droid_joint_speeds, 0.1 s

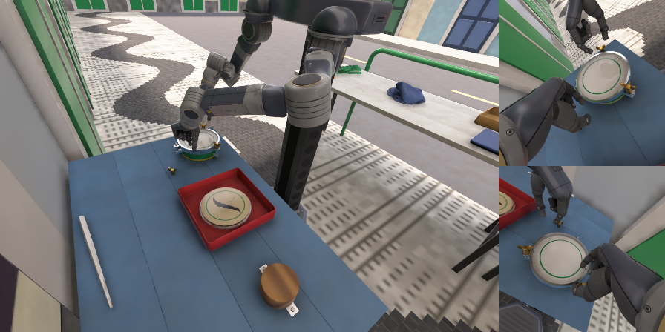R joints 70 36 -102 127 23 -79 46, 381 -90 109, -6 21 -98, 99 15 -2, 24, tips 15 20 124, 15 74 125, 6 43 74, -10 40 66, -21 39 59. L joints 38 84 -105 85 114 -47 -51, 477 68 104, -1 0 -100, -9 100 0, 12, tips 15 -28 124, 15 -66 126, 6 -44 74, -10 -40 66, -22 -39 59. Torso joints 649. Base. Camera 639 747 577, -40 -66 -64, -88 47 7

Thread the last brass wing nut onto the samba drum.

[0.34, 0.01, -0.10, -0.21, 0.58, 0.53, -0.50, 0.75, 0.000, 0.000, 0.000, 0.000, 0.000, 0.000, 0.000, 0.000, 0.000, 0.000, 0.000, 0.000, 0.000, 0.000, 0.000, -0.15, 0.49, -0.61, 0.27, -0.60, 1.01, 1.85, 0.87, 0.000, 0.000, 0.000, 0.000, 0.000, 0.000, 0.000, 0.000, 0.000, 0.000, 0.000, 0.000, 0.000, 0.000, 0.000, 0.024, 0.000, 0.000, 0.00]
